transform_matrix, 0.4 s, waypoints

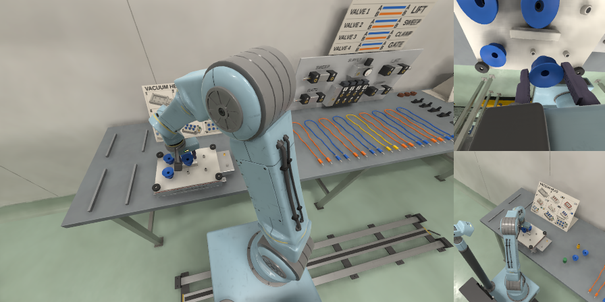R 414 266 148, 0 0 -100, 28 -96 0, 46. Base. Camera 17 168 624, 65 -14 -75, -21 -98 0
matrix: 0.961 0.276 0.005 0.414 0.276 -0.961 -0.002 0.266 0.004 0.003 -1.000 0.148; gripper: 0.046
base: 0.000 0.000 0.000

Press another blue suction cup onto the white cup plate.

matrix: 0.963 0.270 -0.004 0.406 0.270 -0.963 0.001 0.279 -0.003 -0.002 -1.000 0.129; gripper: 0.037
